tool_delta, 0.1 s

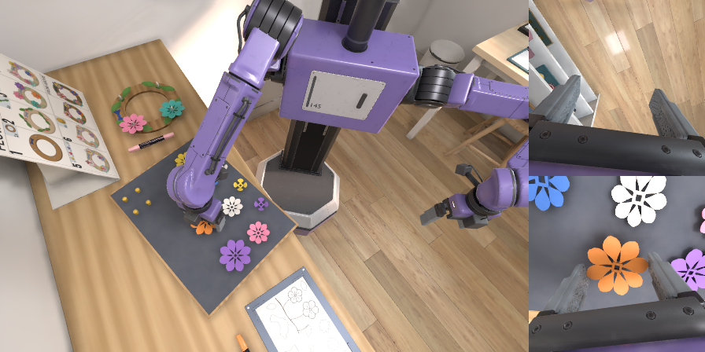R -120 689 238, 0 100 0, 91 0 -41, 80. L 526 650 232, 1 100 0, 100 -1 -6, 94. Base. Camera 739, 5 88 48, 100 -6 0

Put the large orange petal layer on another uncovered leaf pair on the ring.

R543454484500500513497 L500500499500500500500 B500500500
